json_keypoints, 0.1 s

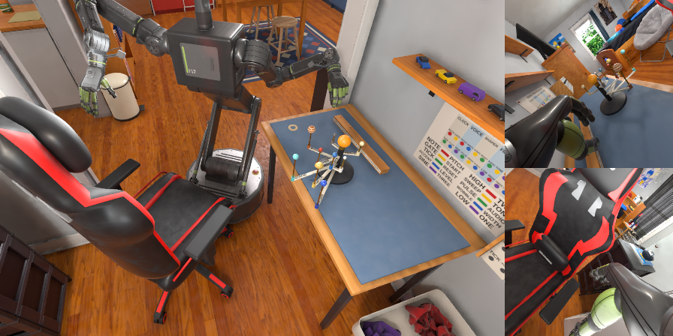R 379 -290 989, 0 0 -100, 100 0 0, 96, tips 15 -12 123, 21 106 124, 4 106 125, -13 107 122, -28 104 102. L -63 565 872, 36 18 -92, -84 -37 -40, 27, tips 15 -25 124, 24 -68 126, 6 -68 125, -10 -40 66, -21 -39 60. Base. Camera 1065 530 1604, -64 -21 -74, -30 95 -1
{"right": {"points": [378.8, -290.3, 1109.1, 321.1, -290.0, 988.9, 437.1, -290.0, 989.3], "thumb": [14.9, -12.1, 123.1], "index": [21.1, 105.7, 124.2], "middle": [3.9, 106.3, 125.3], "ring": [-12.5, 106.7, 121.6], "little": [-28.1, 104.4, 102.2]}, "left": {"points": [-106.6, 544.2, 981.8, -83.0, 556.7, 862.4, -43.4, 574.0, 881.5], "thumb": [14.5, -25.5, 124.2], "index": [23.7, -67.8, 125.5], "middle": [6.1, -67.6, 125.2], "ring": [-10.0, -40.4, 65.7], "little": [-21.1, -39.3, 59.6]}, "base": [0.0, 0.0, 0.000]}

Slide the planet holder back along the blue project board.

{"right": {"points": [378.6, -290.0, 1109.0, 320.9, -289.9, 988.9, 436.9, -289.9, 989.2], "thumb": [14.9, -12.0, 123.1]}, "left": {"points": [-155.5, 538.2, 963.6, -133.4, 551.4, 844.0, -94.5, 570.8, 862.8], "thumb": [14.6, -25.6, 124.3], "little": [-21.5, -39.2, 59.1]}}
